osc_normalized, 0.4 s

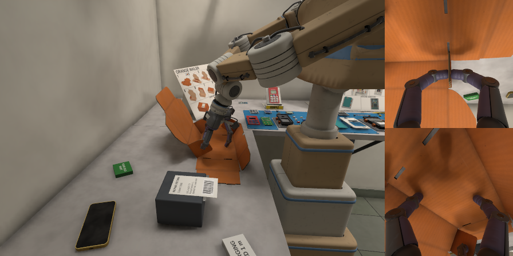R 389 -35 18, 15 17 -97, -74 67 0, 97, tips 0 -58 146, 0 55 146. L 444 98 52, 35 -4 -94, 3 100 -3, 0, tips 0 9 129, 0 -5 130. Base. Camera 414 800 412, 9 -92 -38, -100 -9 -1

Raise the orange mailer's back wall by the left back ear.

[-0.002, 0.002, 0.001, 0.000, 0.000, 0.000, -0.52, 0.000, 0.000, 0.000, 0.000, 0.000, 0.000, -0.128, -0.021, -0.110, -0.006, 0.051, 0.003, 1.00, 0.000, 0.000, 0.000, 0.000, 0.000, 0.000, 0.000, 0.000, 0.000]
